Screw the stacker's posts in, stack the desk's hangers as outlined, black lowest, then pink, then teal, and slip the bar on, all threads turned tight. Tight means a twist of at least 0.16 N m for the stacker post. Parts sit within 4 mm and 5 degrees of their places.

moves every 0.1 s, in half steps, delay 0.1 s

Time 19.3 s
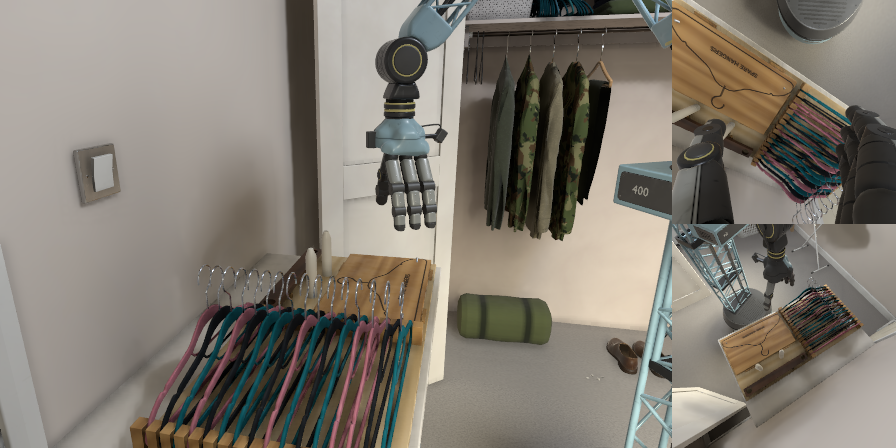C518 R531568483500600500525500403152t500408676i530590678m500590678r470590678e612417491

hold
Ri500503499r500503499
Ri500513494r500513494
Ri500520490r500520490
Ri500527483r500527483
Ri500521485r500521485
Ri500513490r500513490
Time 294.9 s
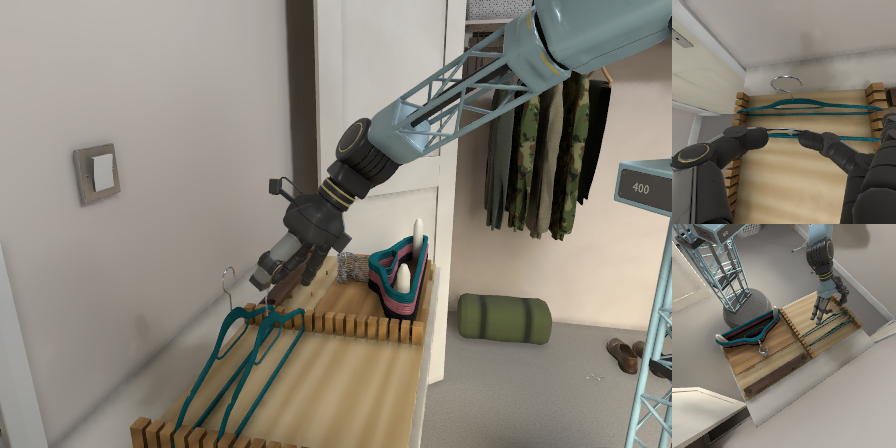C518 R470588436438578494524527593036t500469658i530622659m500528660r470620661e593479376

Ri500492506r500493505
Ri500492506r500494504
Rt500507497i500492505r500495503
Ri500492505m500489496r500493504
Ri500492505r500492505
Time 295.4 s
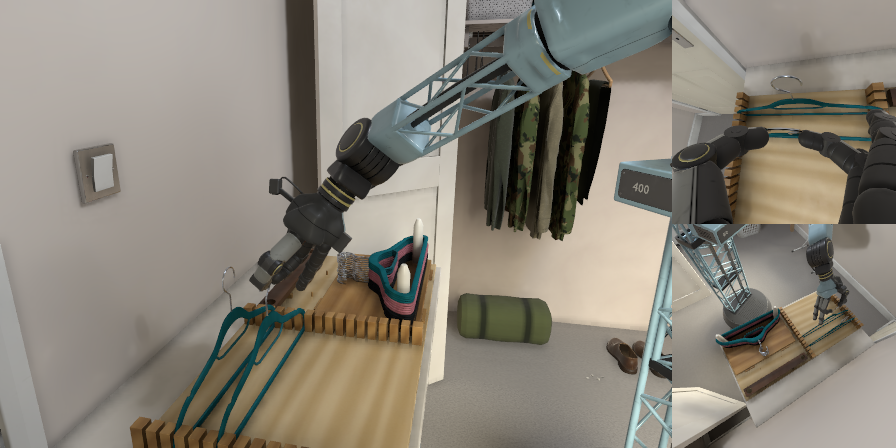C518 R470588436438578494524527593035t500469658i530609668m500528660r470609669e593479376

Ri500492505r500492504
R500496500i500492504r500494503
R500472500i500491504r500496502
R500440500r500495502e515462506
R500406500e526440510
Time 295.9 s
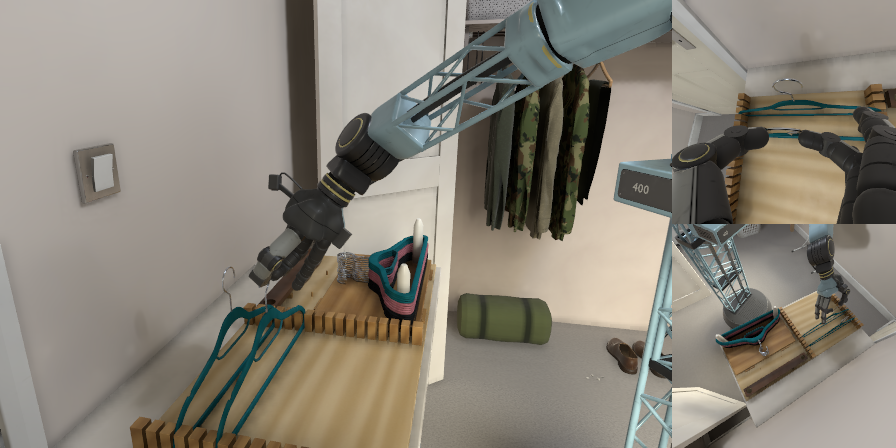C518 R470584436438578494524527593035t500469658i530597675m500528661r470599674e594478376

R500386500e531426515
R501372504e535420519
R506372511e537424518
R532392533500500498500e538428522
R560416557499498496500e535428529
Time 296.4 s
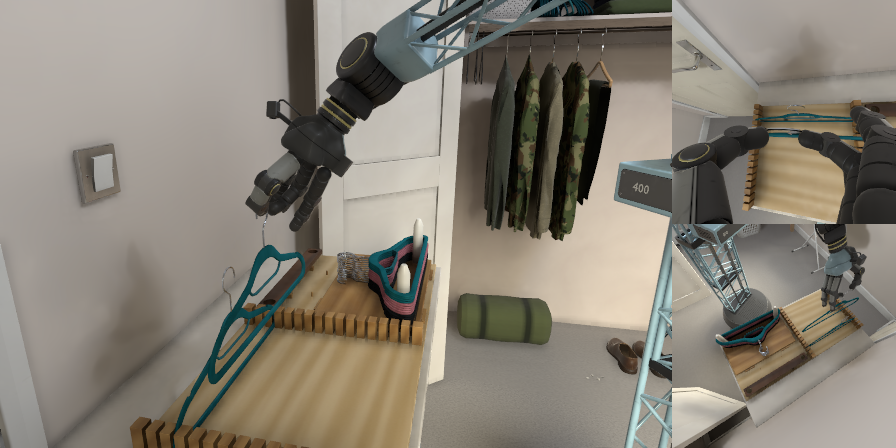C518 R472554437438578494524527593035t500469658i530595676m500528661r470595676e602459379

R584452582497498494500e527436532
R596482592497498494500e518444536
R601502597499498494500e510452539
R603502597499498492500e507456541
R603502599499498492500e503458544
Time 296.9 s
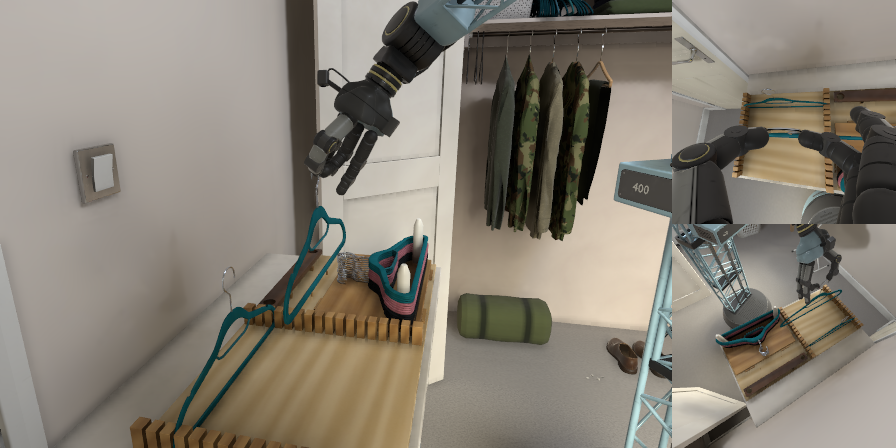C518 R495545459441581492524527593035t500469658i530595676m500528661r470595676e609443388

R603502599499498492500e499460547
R603502597499498492500e496462551
R603502599499500492500e493464554
R603502599499498492500e487468559
R603500599499498492500e486470563
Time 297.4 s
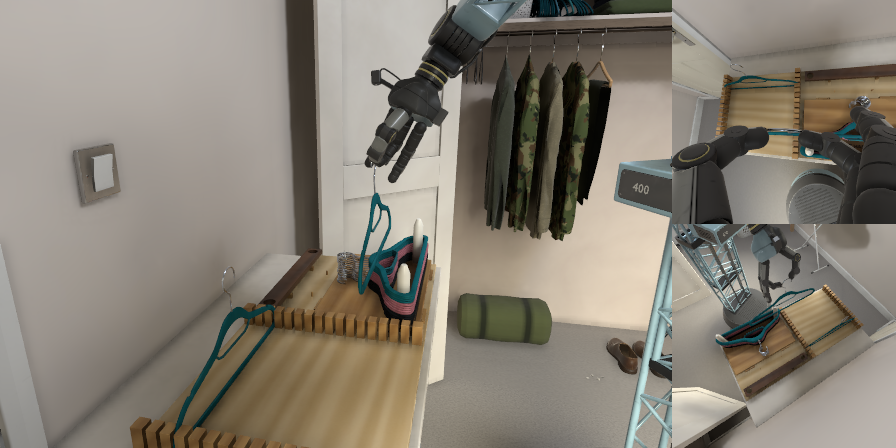C518 R522545484446584490524527593035t500469658i530595676m500528661r470595676e610432401

R603500599499498492500e485472567
R603500599499498492500e481474572
R601502599499498492500e476478577
R597508596499500492500e472484579
R570526584e458500578
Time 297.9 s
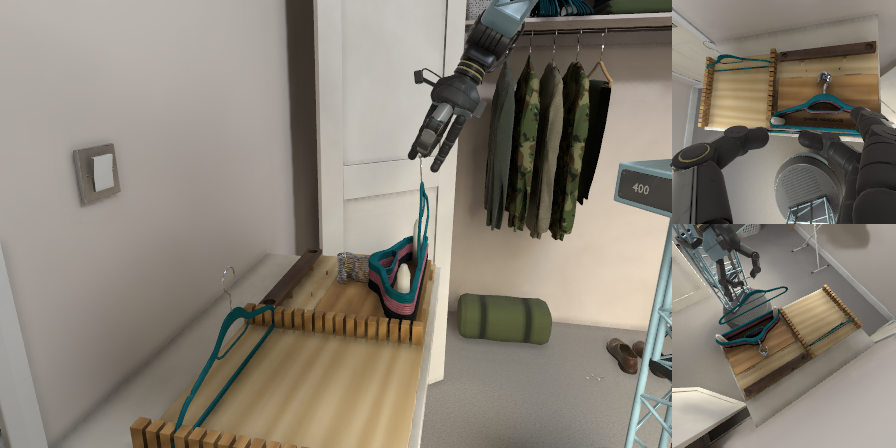C518 R549545509451586488524527593035t500469658i530595676m500528661r470595676e606425419

R544548572501500496500e441518574
R501548557501500496500e436532555
R458530541499500494500e444540529
R422516531497502484500e442554507
R399514526495504470500e431570497
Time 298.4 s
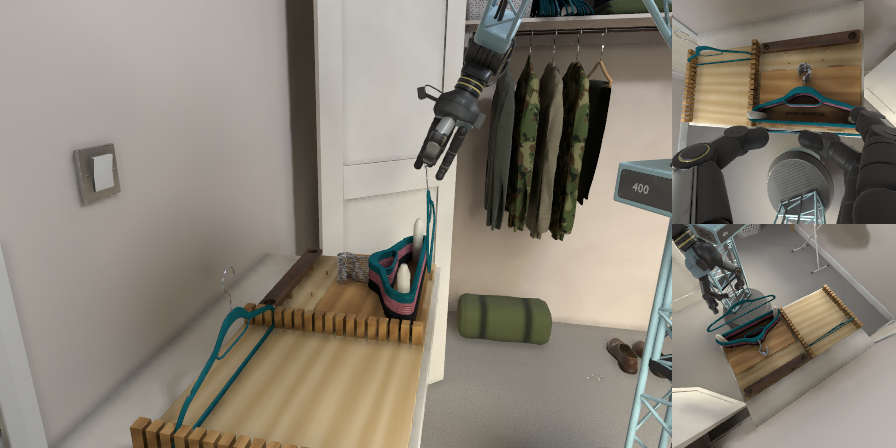C518 R551554524455588486525527593035t500469658i530595676m500528661r470595676e592429436

R391524526494506462500e419586501
R393536525494508462500e415598512
R401548524497510468500e420600521
R408560523500510474500e429600524
R420576519502510477500e439598524
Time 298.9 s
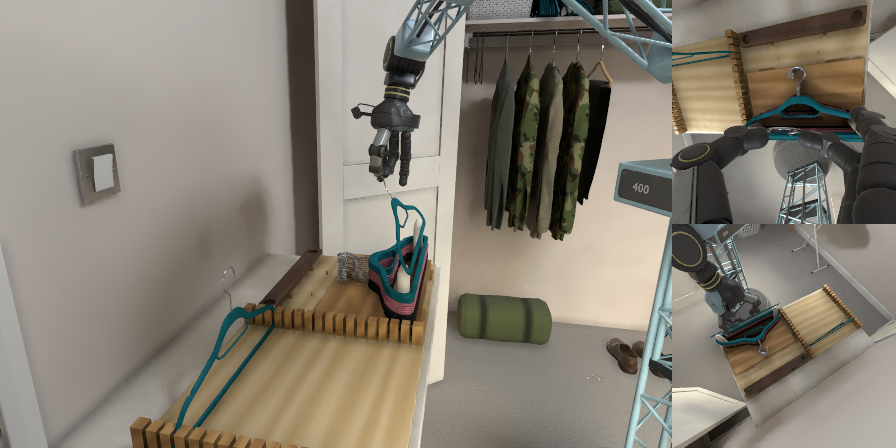C518 R525563531484597484540521589035t500469658i530595676m500528661r470595676e572452438

R432588517503508481500e447596523
R447596513504506485500e454594518
R461600508506506489500e461588512
R470600505507504491500e470582505
R480592503507504491500e476574504
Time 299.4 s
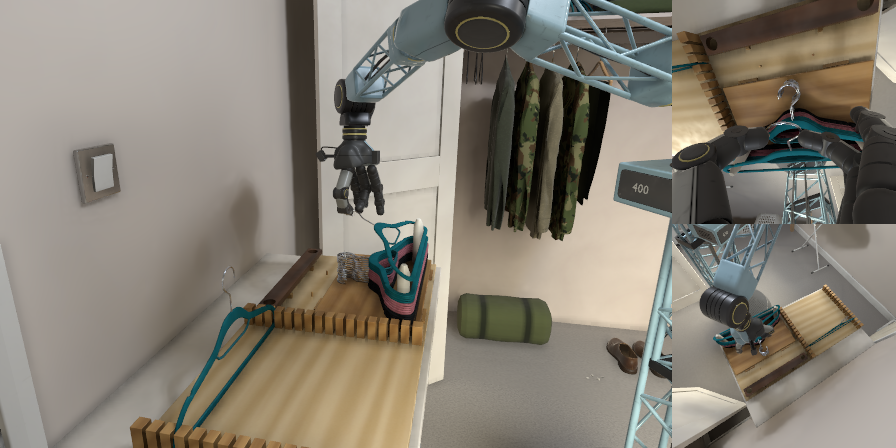C518 R510588535500599488548511587035t500469658i530595676m500528660r470595676e558478444

R486584504507504491500e480568503
R490574502507502491500e484562501
R492566499505500491500e486556504
R494556499505500491500e490546504
R496536501e494532501
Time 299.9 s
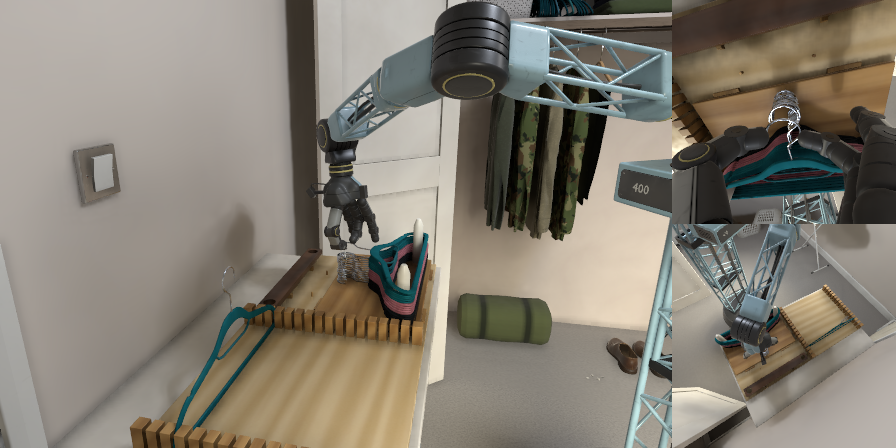C518 R507608536510599492550502587034t500469658i530595676m500527660r470595676e552496446

R498514500
hold
hold
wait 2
Rm500491497r500499500
hold
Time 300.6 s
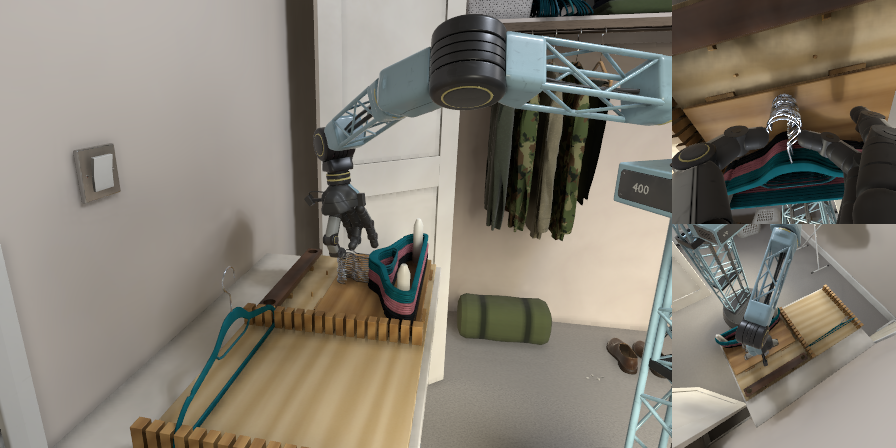C518 R507611536511599494550500587034t500469658i530595676m500527660r470594676e552501446

hold
Rt500505498m500494498
Rt500502499m500498499
Rt500499500m500501500
hold
Rt500498500m500501500
Rt500498500m500502500
Rt500496500i500502499m500504500r500502499
Rt500496500i500513493m500505500r500513493
Ri500520489r500517491
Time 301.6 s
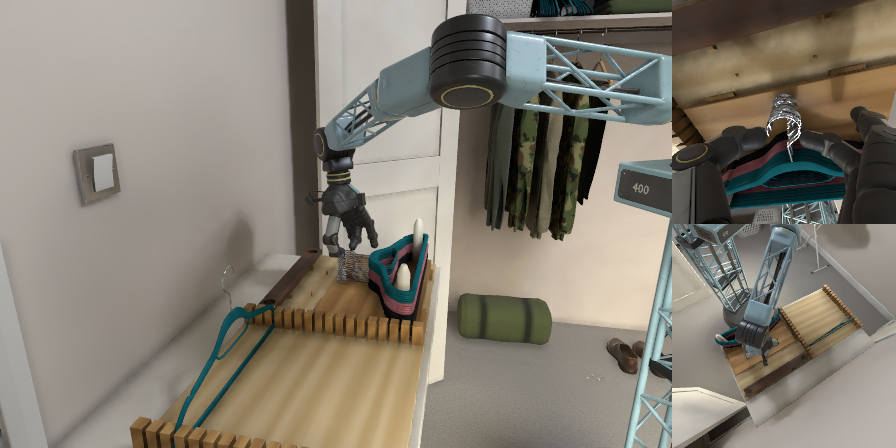C518 R507611536511599493550500587041t500466658i530596675m500530660r470595675e552500446

Ri500517490r500521487
R500492500t500498500i500516489m500502500
R500470500r500510493
R500440498500498500500t500497502i500508494m500503502r500507495
R498410490500492500500t500497504m500503504r500506496e512448486
